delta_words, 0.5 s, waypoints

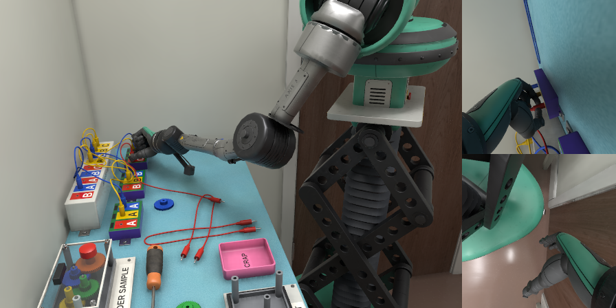R 458 869 1138, 64 73 -24, -64 68 37, 96, tips 15 -12 123, 21 106 124, 4 106 125, -13 107 122, -28 104 102. L -315 481 1042, -90 44 4, -3 4 -100, 0, tips 15 -35 106, 19 -55 109, 6 -46 63, -10 -43 56, -22 -42 51. Base. Camera 1319, -1 42 91, 100 3 0

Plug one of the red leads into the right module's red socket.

R left 1 tipaway 0t500500500i500500500r500500500 L down 6 near 1 tipnear 1 tipright 1 close 1t506478486i505524480m500500500r500500500l500500500 B500500499
